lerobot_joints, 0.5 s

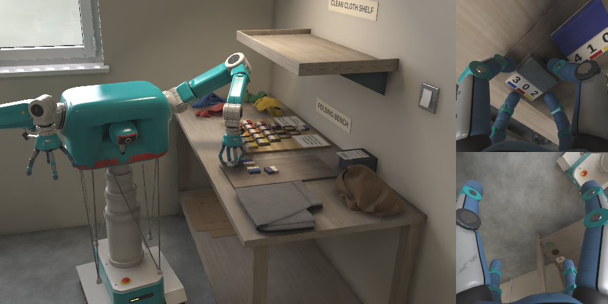R joints 87 81 -55 112 108 -102 -35, 419 -317 956, 0 1 -100, 0 100 1, 126, tips 0 -73 123, 72 0 123, 0 72 123, -72 0 123. L joints -42 131 38 117 -67 62 119, 379 382 835, 0 0 -100, 16 99 0, 50, tips 0 32 123, 32 0 123, 0 -32 123, -32 0 123. Torso joints 296. Base. Camera 1997 -448 1623, -83 41 -38, 44 90 1
{"right_j1.pos": 87.0, "right_j2.pos": 80.5, "right_j3.pos": -55.4, "right_j4.pos": 112.0, "right_j5.pos": 108.0, "right_j6.pos": -102.1, "right_j7.pos": -35.4, "right_grip.pos": 100, "right_thumb_x.pos": 0.0, "right_thumb_y.pos": -72.6, "right_thumb_z.pos": 123.2, "right_index_x.pos": 72.4, "right_index_y.pos": 0.0, "right_index_z.pos": 123.3, "right_middle_x.pos": 0.0, "right_middle_y.pos": 72.4, "right_middle_z.pos": 123.3, "right_ring_x.pos": -72.4, "right_ring_y.pos": 0.0, "right_ring_z.pos": 123.3, "left_j1.pos": -41.6, "left_j2.pos": 130.7, "left_j3.pos": 38.4, "left_j4.pos": 116.9, "left_j5.pos": -66.5, "left_j6.pos": 61.6, "left_j7.pos": 118.6, "left_grip.pos": 40, "left_thumb_x.pos": 0.0, "left_thumb_y.pos": 32.1, "left_thumb_z.pos": 123.2, "left_index_x.pos": 32.3, "left_index_y.pos": 0.0, "left_index_z.pos": 123.2, "left_middle_x.pos": 0.0, "left_middle_y.pos": -31.8, "left_middle_z.pos": 123.4, "left_ring_x.pos": -32.0, "left_ring_y.pos": 0.0, "left_ring_z.pos": 123.0, "t1.pos": 296.0, "forward.pos": 0.0, "left.pos": 0.0, "turn_left.pos": 0.0}

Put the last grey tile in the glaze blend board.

{"right_j1.pos": 87.0, "right_j2.pos": 80.6, "right_j3.pos": -55.4, "right_j4.pos": 112.0, "right_j5.pos": 108.0, "right_j6.pos": -102.1, "right_j7.pos": -35.4, "right_grip.pos": 100, "right_thumb_x.pos": 0.0, "right_thumb_y.pos": -72.5, "right_thumb_z.pos": 123.2, "right_index_x.pos": 72.3, "right_index_y.pos": 0.0, "right_index_z.pos": 123.3, "right_middle_x.pos": 0.0, "right_middle_y.pos": 72.3, "right_middle_z.pos": 123.3, "right_ring_x.pos": -72.3, "right_ring_y.pos": 0.0, "right_ring_z.pos": 123.3, "left_j1.pos": -42.0, "left_j2.pos": 131.0, "left_j3.pos": 38.2, "left_j4.pos": 117.0, "left_j5.pos": -66.7, "left_j6.pos": 60.9, "left_j7.pos": 118.8, "left_grip.pos": 21, "left_thumb_x.pos": 0.0, "left_thumb_y.pos": 20.0, "left_thumb_z.pos": 120.8, "left_index_x.pos": 16.6, "left_index_y.pos": 0.0, "left_index_z.pos": 119.7, "left_middle_x.pos": 0.0, "left_middle_y.pos": -14.9, "left_middle_z.pos": 118.9, "left_ring_x.pos": -16.3, "left_ring_y.pos": 0.0, "left_ring_z.pos": 119.5, "t1.pos": 296.0, "forward.pos": 0.0, "left.pos": 0.0, "turn_left.pos": 0.0}
